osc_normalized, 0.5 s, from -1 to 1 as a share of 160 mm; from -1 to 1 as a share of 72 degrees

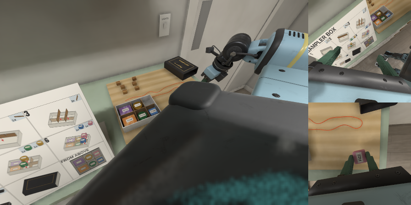R 234 -553 1002, 28 -7 -96, -22 -98 0, 36. L 327 146 1233, 41 -45 -80, -90 -33 -28, 110. Base. Head -49 49. Camera 129 -59 1375, 43 -50 -75, -76 -65 0

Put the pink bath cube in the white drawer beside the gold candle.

[0.539, 0.452, 0.084, 0.001, 0.000, 0.427, 0.42, 0.000, 0.000, 0.000, 0.000, 0.000, 0.000, -1.00, 0.000, 0.000, 0.000, 0.000, 0.000]
